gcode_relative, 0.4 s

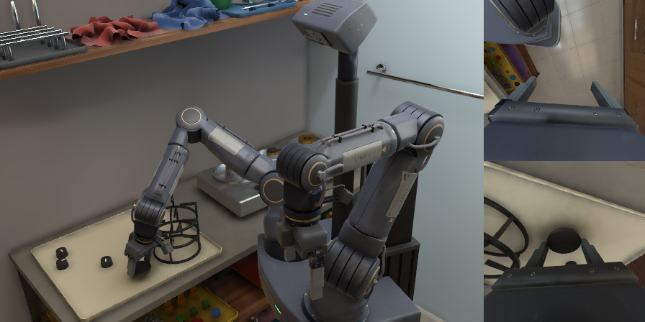R 494 -287 837, 23 -25 -94, 74 67 0, 66. L 219 306 1168, 0 0 -100, 0 100 0, 110. Base. Camera 531 1015 1781, -25 -86 -44, -95 30 -5

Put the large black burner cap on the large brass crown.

T1 G91 G1 X6.8 Y3.3 Z87.1 A0.1 B0.1 C-0.5 S56.1
